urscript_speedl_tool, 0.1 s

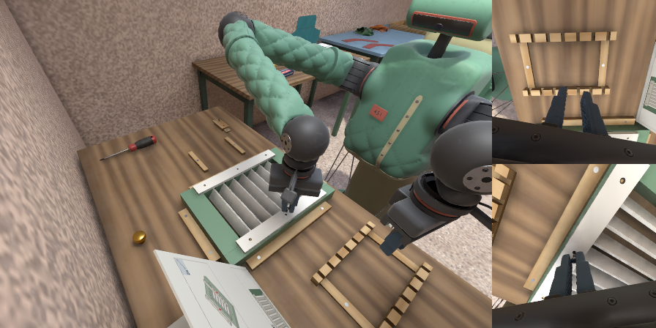R 119 450 347, 0 100 0, -99 0 14, 8. L 282 373 206, 0 100 0, -92 0 -40, 22. Camera 532, 2 67 75, 100 -3 0

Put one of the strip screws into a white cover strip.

speedl(in_tool([-0.008, 0.007, 0.003, 0.00, 0.00, 0.00]), a=5) # right
rq_move(255) # right
speedl(in_tool([0.000, 0.000, 0.000, 0.00, 0.00, 0.00]), a=5) # left
rq_move(204) # left
